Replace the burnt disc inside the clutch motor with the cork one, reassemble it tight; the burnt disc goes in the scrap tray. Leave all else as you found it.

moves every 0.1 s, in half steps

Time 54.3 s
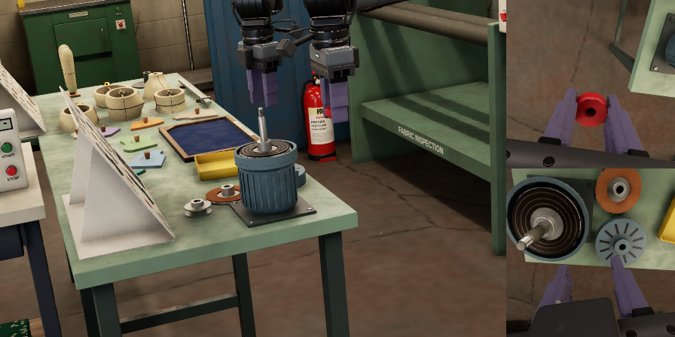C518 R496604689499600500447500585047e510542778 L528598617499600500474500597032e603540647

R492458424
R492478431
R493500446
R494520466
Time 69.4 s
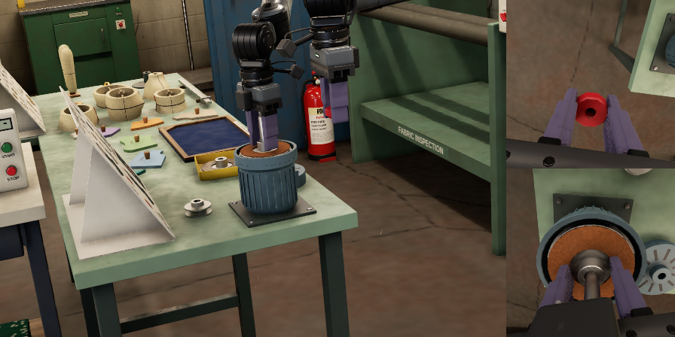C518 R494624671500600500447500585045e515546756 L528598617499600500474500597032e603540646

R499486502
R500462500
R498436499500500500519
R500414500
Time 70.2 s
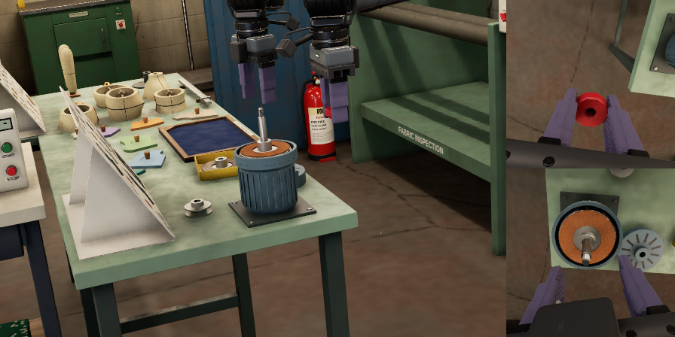C518 R494599674500600499447500585064e505545762 L528598617499600500474500597032e603540647

R507496554
R511516573
R512536581
R511556579
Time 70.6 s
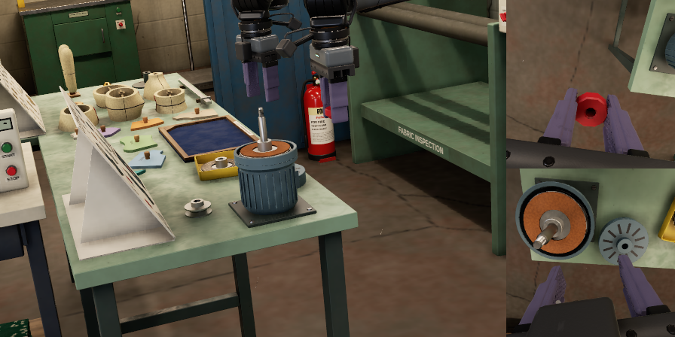C518 R496604690500600499447500585064e508543776 L528598617499600500474500597032e603540646

R509570572
R510578566
R510580566
R508582565
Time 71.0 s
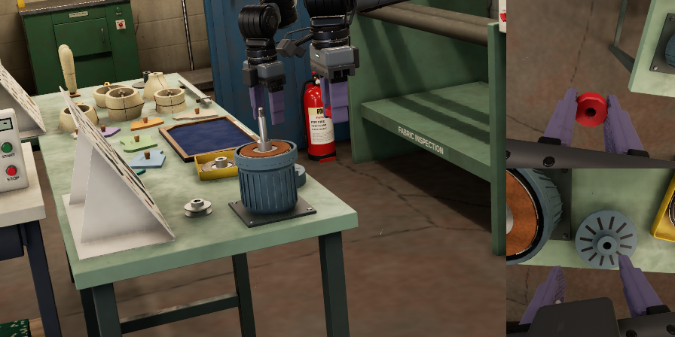C518 R498621706500600500447500585064e524538785 L528598617499600500474500597032e603540646

R507586556
R506590536
R504582518
R500562506
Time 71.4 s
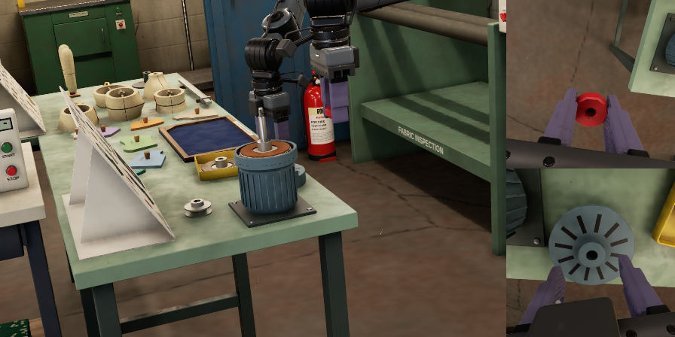C518 R499640713500600500447500585064e532537782 L528598617499600500474500597032e603540646

R499538502
R500516500
hold
hold
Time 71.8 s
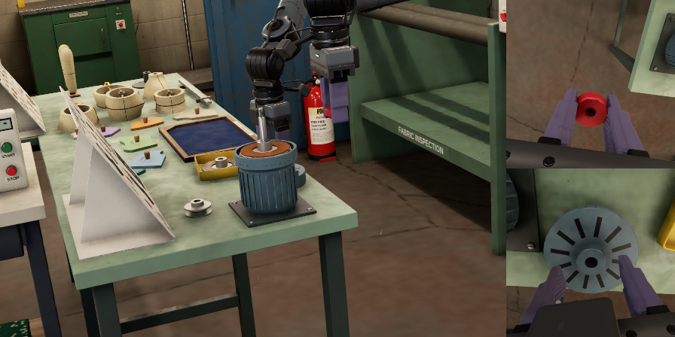C518 R499644713500600500447500585064e532538780 L528598617499600500474500597032e603540646

R498516499500500500492
R498534499
R498536499
R500530500
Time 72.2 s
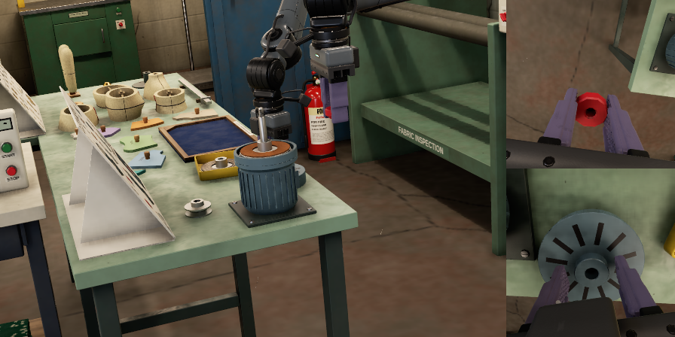C518 R498650713500600500447500585056e531539777 L528598617499600500474500597032e603540646

R502518501
hold
hold
R499498502500500500460
R499500502500500500460
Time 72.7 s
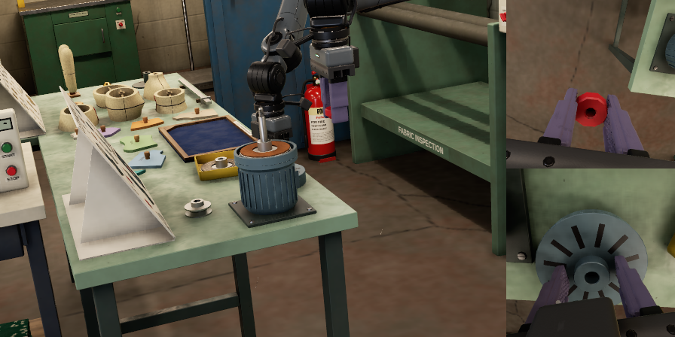C518 R498652713500600500447500585056e531540776 L528598617499600500474500597032e603540646

R500500500500500500460
R501500498500500500460
R500500500500500500463
hold
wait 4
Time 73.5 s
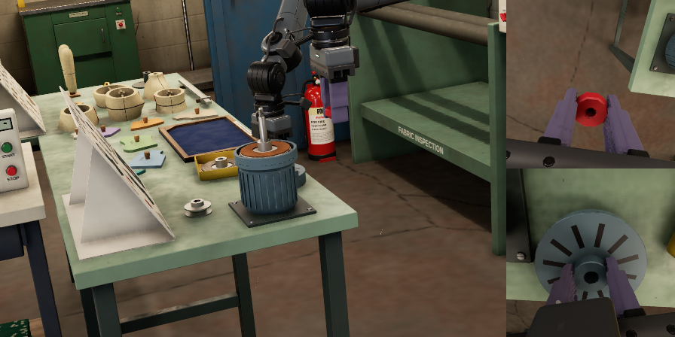C518 R498652713500600500447500585037e531540776 L528598617499600500474500597032e603540646

R500480500
R500456500
R500430500
R500412500
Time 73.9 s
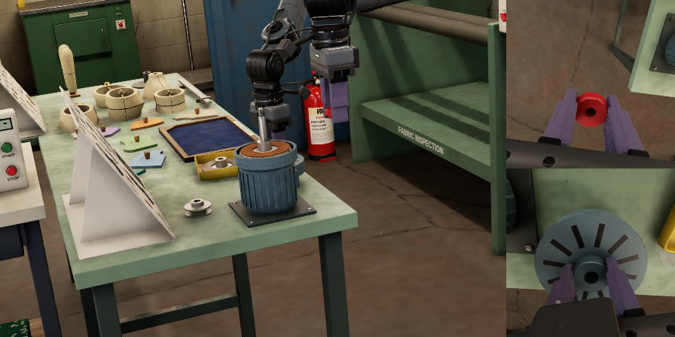C518 R498643713500600499447500585037e532538780 L528598617499600500474500597032e603540646

R499404497
R498404493
R497406484
R495410473
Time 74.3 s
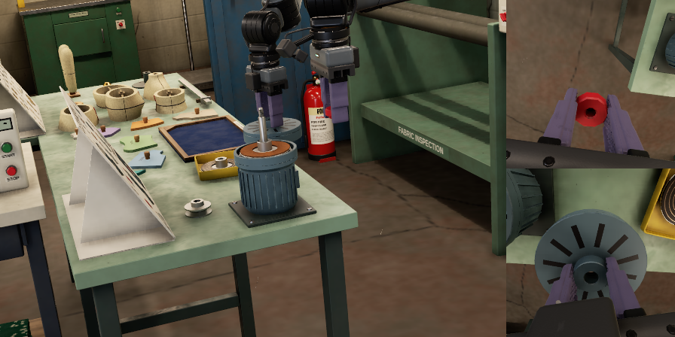C518 R498621711500600499447500585037e529535790 L528598617499600500474500597032e603540646

R493416461
R492420452
R492426441
R491432433
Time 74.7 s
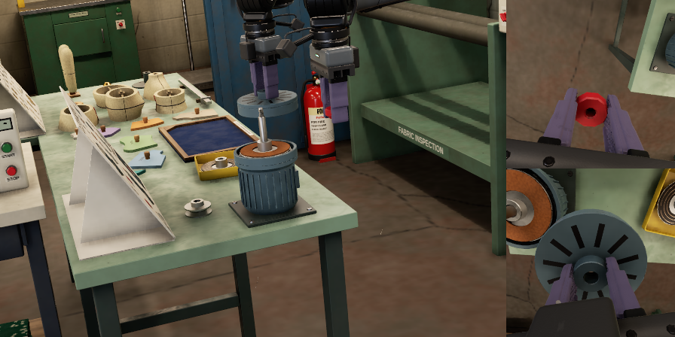C518 R497603701500600500447500585037e511538788 L528598617499600500474500597032e603540646

R490444424
R488458419
R488476412
R488488412
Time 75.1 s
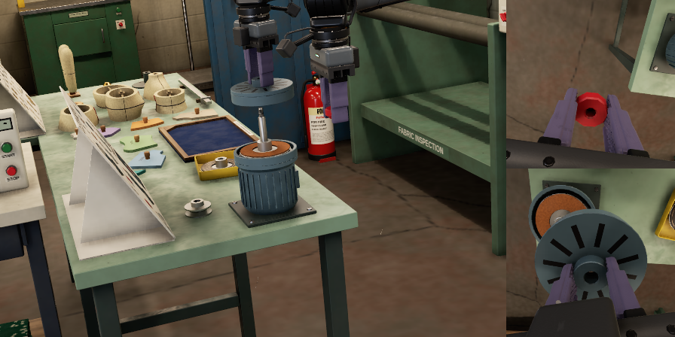C518 R495594683500600500447500585037e502544772 L528598617499600500474500597032e603540646

R491494428
R491496450
R496498477
R498498493
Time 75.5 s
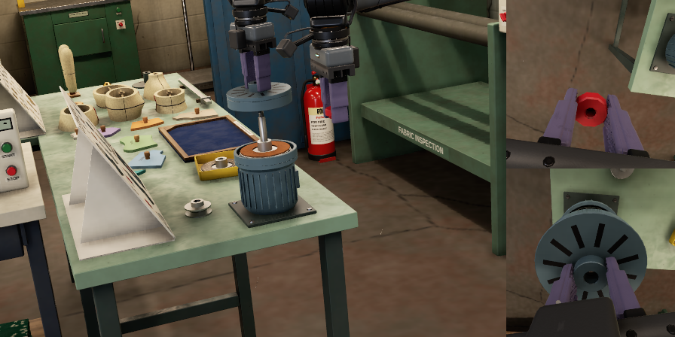C518 R494593672500600500447500585037e501545760 L528598617499600500474500597032e603540646

hold
hold
R500522500
R500544500
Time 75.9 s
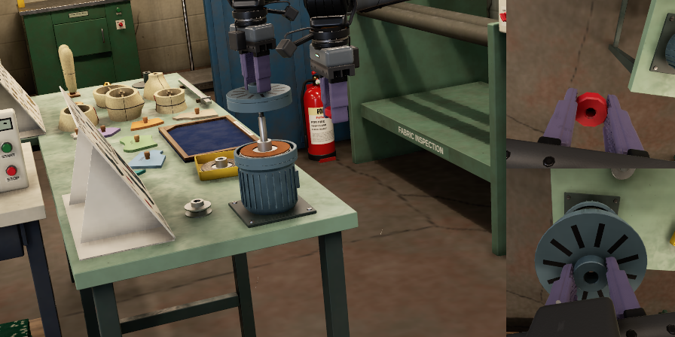C518 R494595672500600500447500585037e502545760 L528598617499600500474500597032e603540646

R502548501
R500542500
R500534500
R500530500
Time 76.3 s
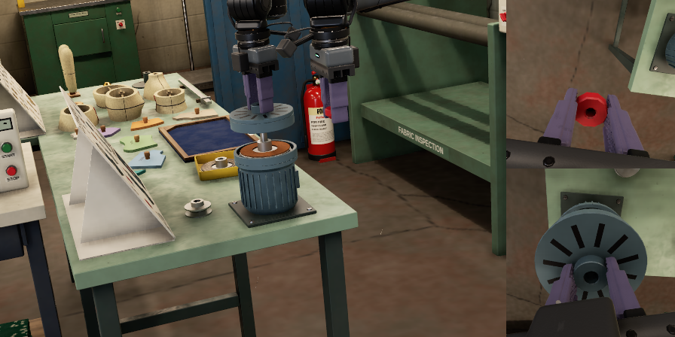C518 R494605672500600500447500585037e507546760 L528598617499600500474500597032e603540646

R498540499
R500552500
R500548500
R500534500
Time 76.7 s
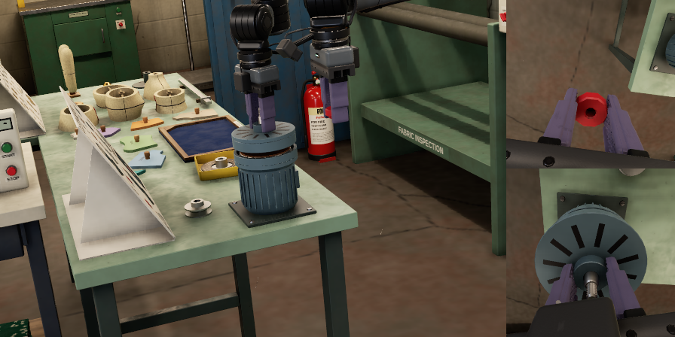C518 R494616672500600500447500585037e512546758 L528598617500600500474500597032e603540646

R500516500
R500504500
hold
hold
R499504502500500500518
